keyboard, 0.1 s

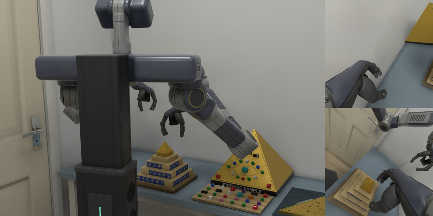R 40 402 1605, 2 100 1, -86 1 51, 63, tips 15 8 124, 24 86 126, 7 86 125, -10 40 66, -21 39 60. L -81 341 1867, 0 100 0, -85 0 -53, 42, tips 15 -18 124, 24 -75 125, 7 -75 125, -10 -40 66, -21 -39 59. Base. Camera 1423, 0 18 98, 100 2 0

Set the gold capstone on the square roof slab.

R> d23 r1 s7
